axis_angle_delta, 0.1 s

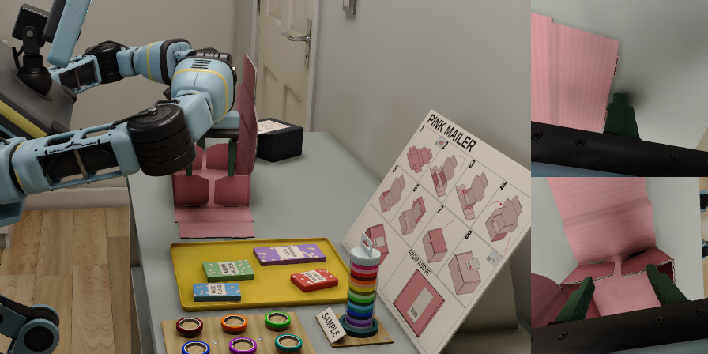R 524 -74 82, 0 -2 -100, -100 5 0, 75. L 548 316 20, -1 1 -100, 5 100 1, 0. Base. Camera 330 -1576 599, 19 92 -33, 98 -19 5

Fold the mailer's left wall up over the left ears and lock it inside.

right position: 0.0 0.0 -1.1; rotation: -0.40 -0.87 -0.28 0.2; gripper: 7.5
left position: 0.1 0.0 -1.3; rotation: 0.24 -0.88 0.41 0.4; gripper: 0.0
base: 0.0 0.0 0.0
